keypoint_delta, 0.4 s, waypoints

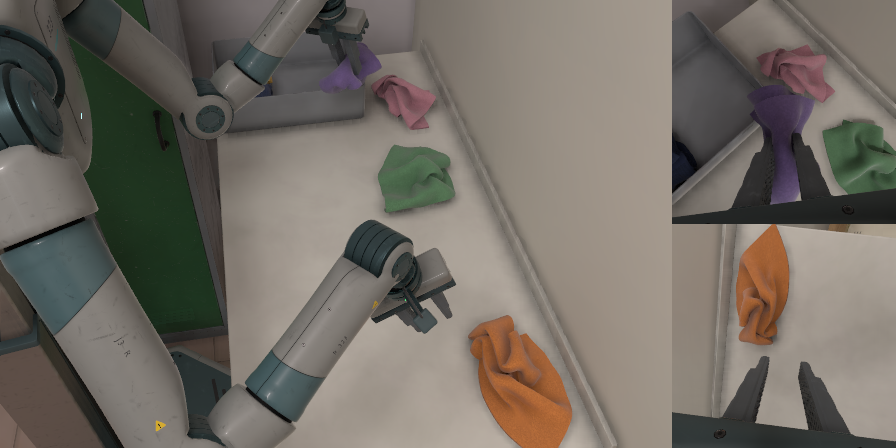R 140 859 596, 36 90 25, -88 42 -22, 40. L 20 824 1251, 23 94 26, 90 -10 -44, 23. Base. Camera 1029, -1 73 68, 100 1 0

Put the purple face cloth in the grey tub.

R500500500 L479475656464507521465503490 B500500500
